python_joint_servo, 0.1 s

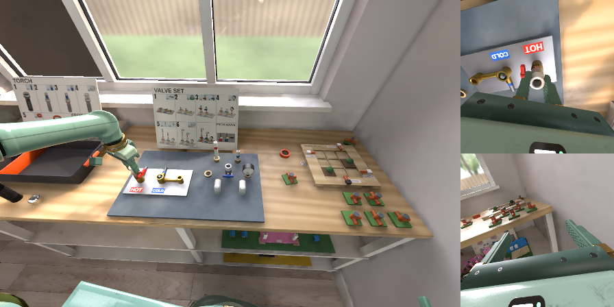R joints -47 62 -20 90 -77 -83 12, 237 -531 31, 98 -20 -7, -20 -98 -3, 110. L joints 92 67 -106 86 113 -82 25, 472 460 103, 0 0 -100, 29 96 0, 25. Torso joints 338. Camera 145 15 596, 69 12 -71, 18 -98 0
right.servo_j([-0.818, 1.078, -0.347, 1.579, -1.340, -1.448, 0.205])
right.gripper.move(0.110)
left.servo_j([1.600, 1.173, -1.855, 1.496, 1.968, -1.423, 0.442])
left.gripper.move(0.025)
torso.move(0.338)

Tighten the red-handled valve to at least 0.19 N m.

right.servo_j([-0.814, 1.076, -0.349, 1.576, -1.342, -1.445, 0.205])
left.servo_j([1.563, 1.170, -1.807, 1.488, 1.960, -1.439, -0.007])
left.gripper.move(0.015)
